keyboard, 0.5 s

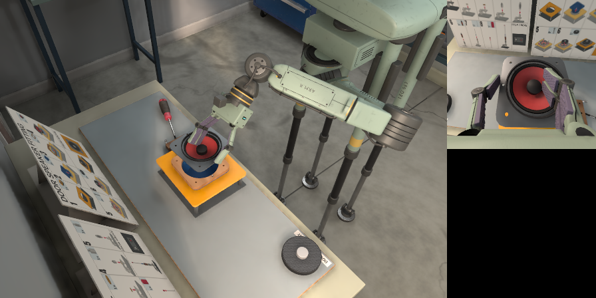R -39 727 633, -54 66 -52, -69 1 72, 80. Base. Camera 921, 0 75 66, 100 0 0

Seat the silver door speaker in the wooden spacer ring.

> a8 f59 w15 e4 x10
